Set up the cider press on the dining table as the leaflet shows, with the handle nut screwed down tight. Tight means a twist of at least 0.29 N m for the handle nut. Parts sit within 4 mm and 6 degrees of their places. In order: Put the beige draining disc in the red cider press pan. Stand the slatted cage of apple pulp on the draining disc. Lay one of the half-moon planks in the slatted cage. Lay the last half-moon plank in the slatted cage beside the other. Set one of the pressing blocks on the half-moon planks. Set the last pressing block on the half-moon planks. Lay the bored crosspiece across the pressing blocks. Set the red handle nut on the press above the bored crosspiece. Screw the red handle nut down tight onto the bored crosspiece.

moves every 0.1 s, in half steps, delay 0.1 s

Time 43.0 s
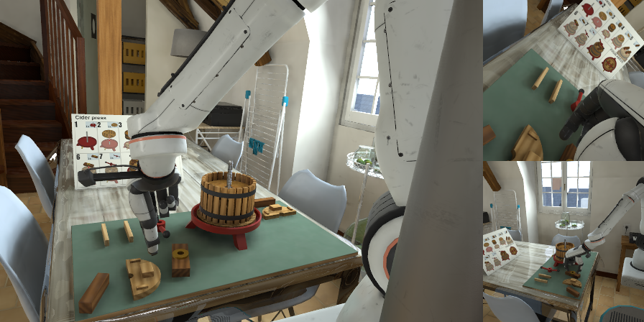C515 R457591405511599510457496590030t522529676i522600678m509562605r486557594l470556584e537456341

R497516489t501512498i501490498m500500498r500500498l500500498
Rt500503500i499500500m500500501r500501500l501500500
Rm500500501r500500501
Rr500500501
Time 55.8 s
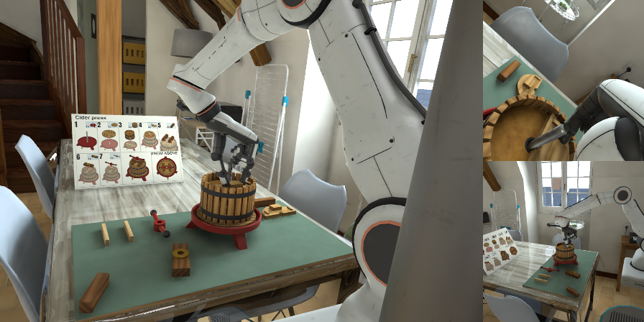C515 R501570462509599490589496546017t521540676i522593678m510563590r485560580l469559572e527469372

hold
Rt501516496m500501499r500501499
Rt500508498i501492498
Rt500499500i500501500m500499500r500499500
Rm500499501r500499500
Rt500498500i500501500
R503500499t500498500i500501500
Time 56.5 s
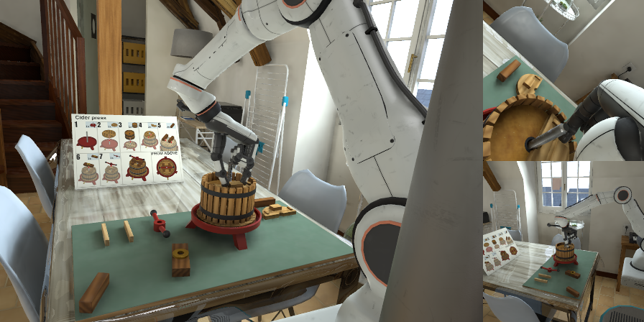C515 R501570462509599490589497546020t521538676i521596678m510563590r486560580l469559572e527469372

Rt500496500i500503500
Rt500493500i500506500m500499506r500500504l500499502
Rt500492501i500504500m499499508r500499505l501497508
Rt500493501m499500509r500498510l501498505
R501500498t500494501m499500509l502497505
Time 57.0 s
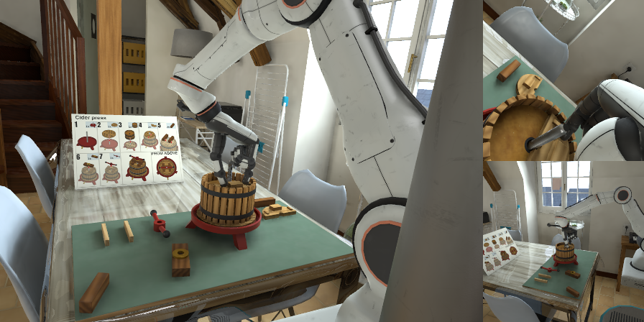C515 R502570462509599490589497546028t521533676i521601678m509562598r486558586l469557578e527469372

R501488498m500500503r500499507l501498504
R501468498t501495500m500500503r500500503
R503444502t501500500m500500503r500500502l500500502
R506426506498498499500t501503500r500500501l500500502
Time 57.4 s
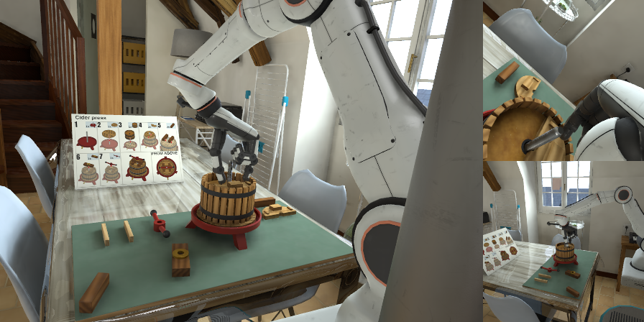C515 R501564462509599490589496546032t521528677i522601678m509561604r486557593l470555582e528468371

R520422521495498497500t500504500
R538426542495498497500l500501502
R554458563494498499500
R563498575495498497500
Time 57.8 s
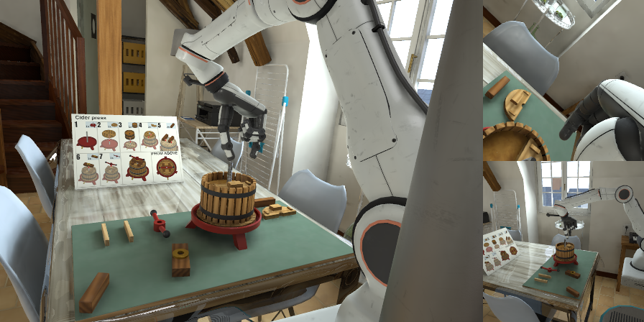C515 R508550471511599487588497548029t522532677i522601678m509561605r486557593l469555585e530468374

R567532577495496497500l501500500
R565550576497496498500
R563558572498498496500
R560564569498498496500
